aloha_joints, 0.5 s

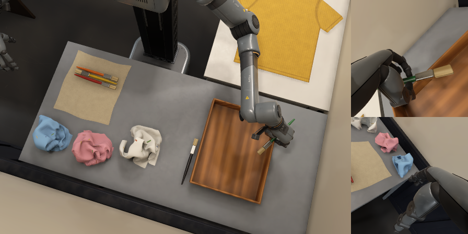R joints -19 39 28 132 64 -85 -17, 407 -409 201, -1 0 -100, 91 42 0, 96, tips 17 -13 122, 29 106 123, 6 107 125, -18 107 121. L joints -9 46 17 90 12 -78 67, 405 691 111, 1 1 -100, -19 -98 -1, 2, tips 16 -32 107, 25 -56 109, 6 -44 65, -13 -41 58. Torso joints 720. Base. Camera 647 347 1165, -19 -6 -98, -30 95 0
[-0.156, 0.799, 0.296, 1.575, 0.214, -1.360, 1.174, 0.02, 0.016, -0.032, 0.107, 0.025, -0.056, 0.109, 0.006, -0.044, 0.065, -0.013, -0.041, 0.058, -0.327, 0.674, 0.485, 2.307, 1.112, -1.486, -0.300, 1.00, 0.017, -0.013, 0.122, 0.029, 0.106, 0.123, 0.006, 0.107, 0.125, -0.018, 0.107, 0.121, 0.720, 0.000, 0.000, 0.000]

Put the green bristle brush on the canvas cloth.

[-0.250, 0.706, 0.192, 1.899, 0.141, -1.461, 1.207, 0.00, 0.017, -0.035, 0.106, 0.025, -0.052, 0.107, 0.006, -0.044, 0.065, -0.013, -0.041, 0.058, -0.326, 0.675, 0.488, 2.309, 1.115, -1.489, -0.298, 1.00, 0.017, -0.013, 0.122, 0.029, 0.106, 0.124, 0.006, 0.107, 0.125, -0.018, 0.107, 0.121, 0.719, 0.000, 0.000, 0.000]
